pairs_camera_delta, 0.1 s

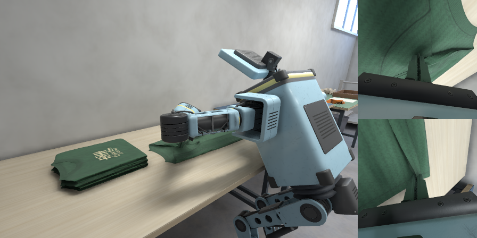R 367 33 1498, -40 61 68, -49 -77 41, 4. L 13 141 1103, -25 80 55, -87 -43 23, 3. Base. Camera 484, 2 -96 -29

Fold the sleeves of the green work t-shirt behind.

R: position x=+0 y=+0 z=+0 rotation rx=+0.5 ry=+0.0 rz=+0.0 grip=+15 | L: position x=+0 y=+0 z=+0 rotation rx=+0.0 ry=-0.1 rz=+0.0 grip=+15
